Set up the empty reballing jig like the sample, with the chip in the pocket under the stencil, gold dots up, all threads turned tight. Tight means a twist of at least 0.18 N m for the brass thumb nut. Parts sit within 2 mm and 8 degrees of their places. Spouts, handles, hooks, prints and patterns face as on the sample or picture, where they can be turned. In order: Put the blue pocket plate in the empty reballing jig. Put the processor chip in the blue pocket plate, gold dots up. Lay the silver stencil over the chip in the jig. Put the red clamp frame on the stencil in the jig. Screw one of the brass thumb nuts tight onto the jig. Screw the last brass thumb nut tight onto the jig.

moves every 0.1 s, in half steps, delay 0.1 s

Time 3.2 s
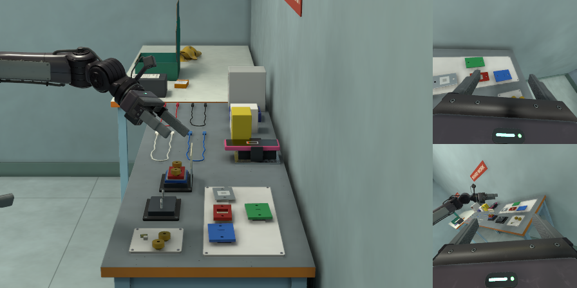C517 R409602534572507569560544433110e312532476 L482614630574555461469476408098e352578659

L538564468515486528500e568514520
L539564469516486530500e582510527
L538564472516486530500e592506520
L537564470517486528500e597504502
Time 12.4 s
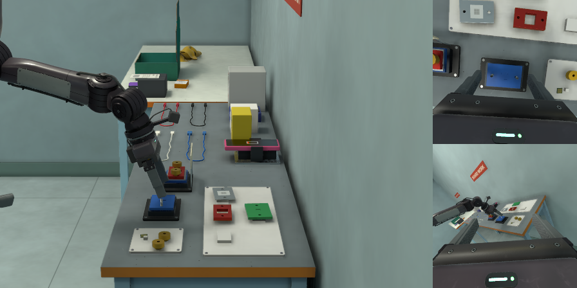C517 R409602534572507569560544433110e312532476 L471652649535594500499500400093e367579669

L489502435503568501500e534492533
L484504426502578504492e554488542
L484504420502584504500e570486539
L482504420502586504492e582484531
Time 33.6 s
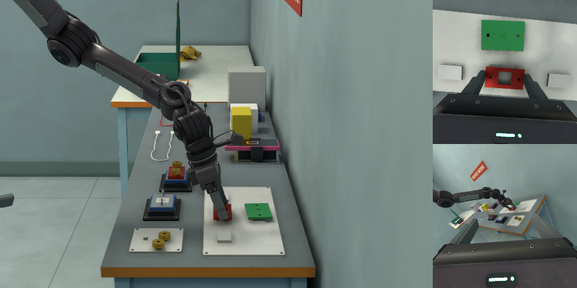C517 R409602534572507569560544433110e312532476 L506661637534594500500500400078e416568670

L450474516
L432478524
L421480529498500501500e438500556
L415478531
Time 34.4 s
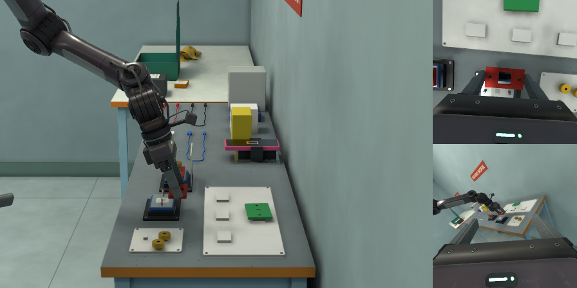C517 R409602535572507569560544433110e312532476 L476651648534594500500500400078e392563696

L468508512
L485512505
L495508502
L496504502
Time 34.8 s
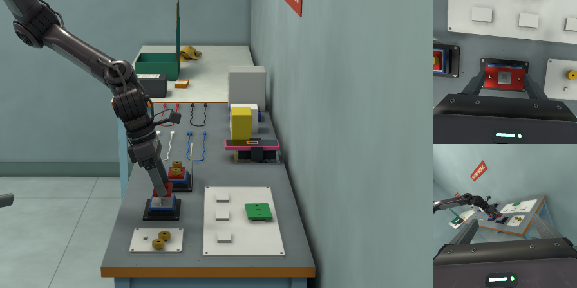C517 R409602535572507569560544433110e312532476 L471653650534594500500500400078e390562698

hold
hold
hold
L498500501
L498504501
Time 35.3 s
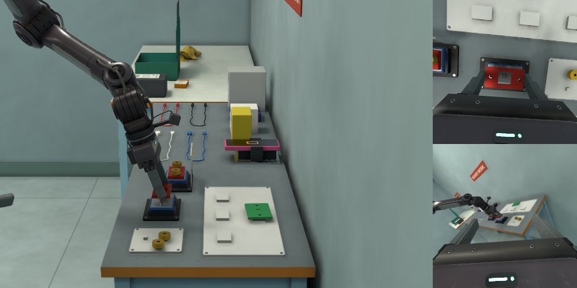C517 R409602535572507569560544433110e312532476 L471653650534594500500500400078e390561698

L500506500e497508493
L500508500
L498512501
L496518502
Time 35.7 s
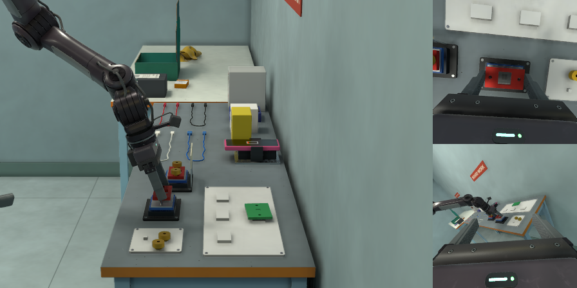C517 R409602534572507569560544433110e312532476 L471654650534594500500499400078e389563697

L498520501
L500512500
hold
hold
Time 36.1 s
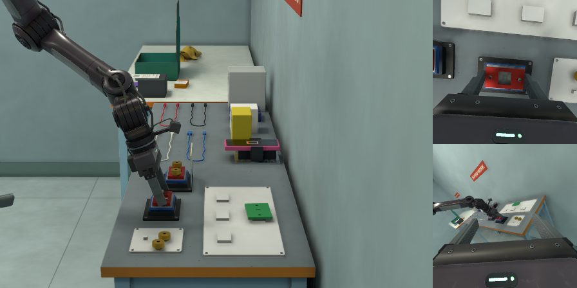C517 R409602534572507569560544433110e312532476 L471658650534594500500500400078e390563696

L498500501500500500510
hold
hold
hold
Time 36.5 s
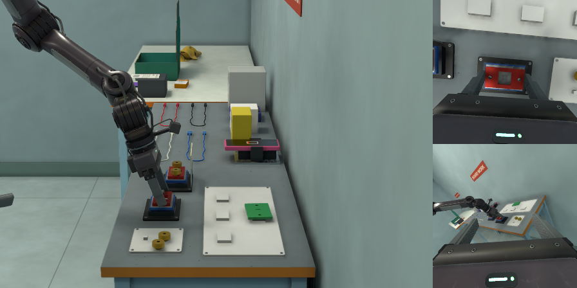C517 R409602534572507569560544433110e312532476 L471658650534594500500500400082e390563696

L498496501
L498488501
L499480503
L498472501
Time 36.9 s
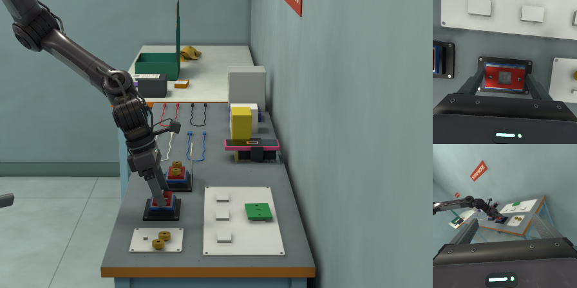C517 R409602534572507569560544433110e312532476 L471657650534594500500500400088e390563697

L498472501
L498482501
hold
hold
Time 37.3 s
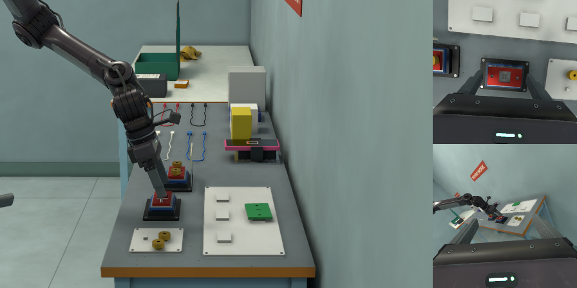C517 R409602535572507569560544433110e312532476 L471652650534594500500500400088e389562698

hold
L501500482495474502492
L502500464489446505500
L503500453488430508500e485560423
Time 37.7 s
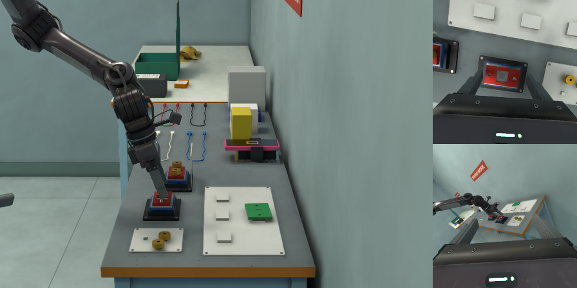C517 R409602535572507569560544433110e312532476 L471652647532595502514497401088e389564696

L502500446488422508500e485562408
L502500445486420508492
L501500447486420508500
L502498446488420508492
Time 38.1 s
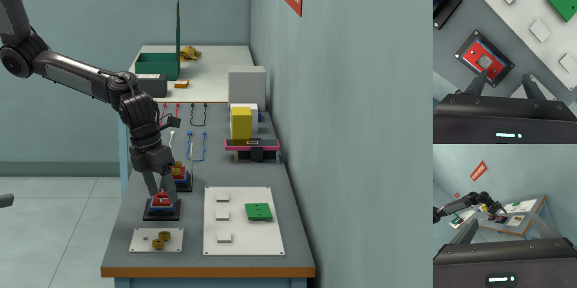C517 R409602534572507569560544433110e312532476 L472653636523597508567491426072e386576678

L502500445488420508500
L502500445485420507492
L502500445485420507500
L503500444486420508492
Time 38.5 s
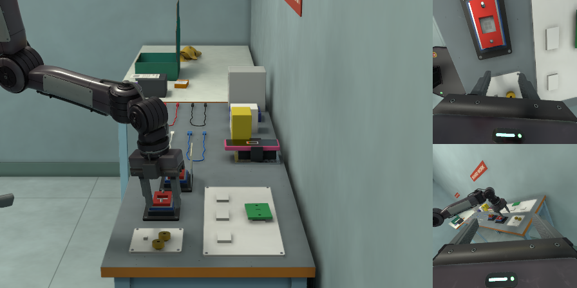C517 R409602534572507569560544433110e312532476 L472653621510599508599492488056e388582656

L505500443486420508500
L503500444487422506492
L502504446487428506500
L502510460491452504497
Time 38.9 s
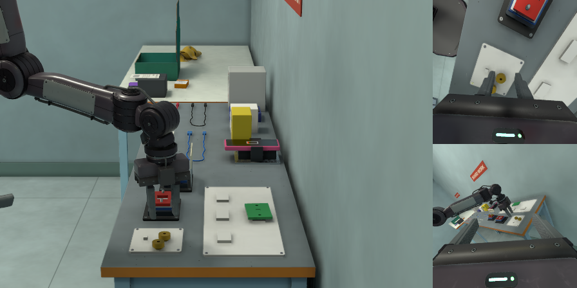C517 R409602534572507569560544433110e312532476 L473653610502600502592498540040e390582645

L502512475496480502500
L500508491
hold
L499500503
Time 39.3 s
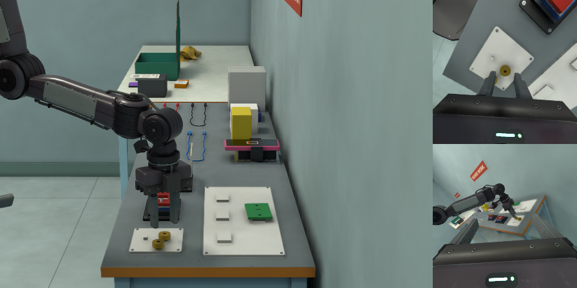C517 R409602534572507569560544433110e312532476 L474655605500600500584501554037e392581640

hold
hold
L499510503
L497522503
L497528503502498499500
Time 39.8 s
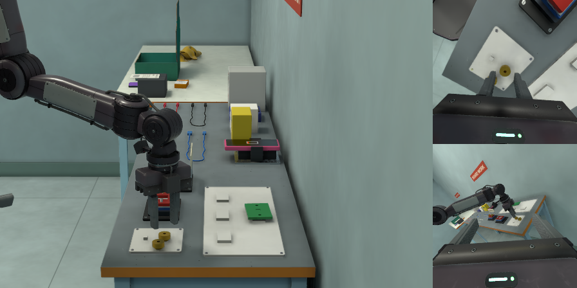C517 R409602534572507569560544433110e312532476 L474656605500600500585500553037e392581640

L499526503
L499518503500500500500
L499512503
hold
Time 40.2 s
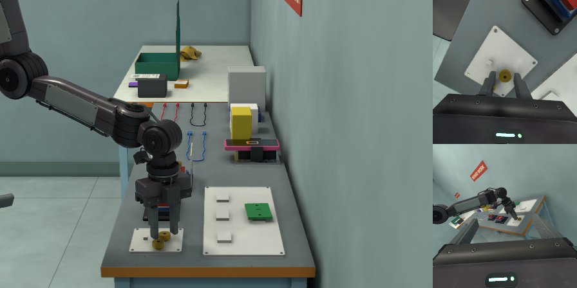C517 R409602534572507569560544433110e312532476 L474662605500600500584500554037e394581640

hold
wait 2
L499500503500500500463
hold
L499498503
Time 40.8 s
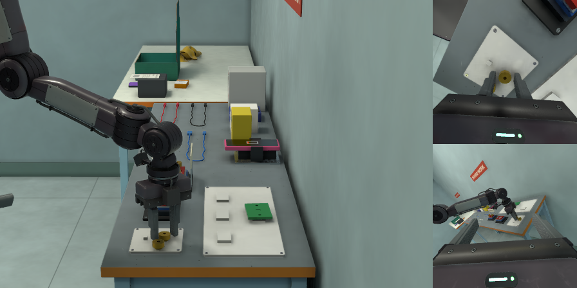C517 R409602534572507569560544433110e312532476 L474663605500600500584500554037e394581640

hold
hold
hold
hold
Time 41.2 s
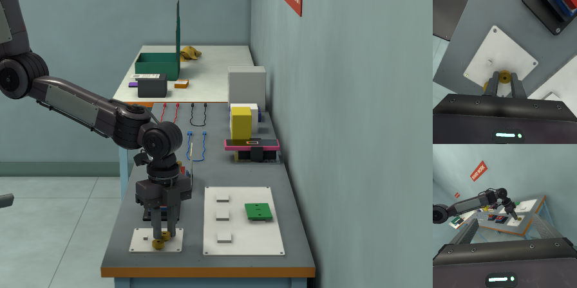C517 R409602534572507569560544433110e312532476 L474663605500600500584500554023e394581640

L499490503
L498482505500498500500
L497472519500482500500
L495468533500464500500
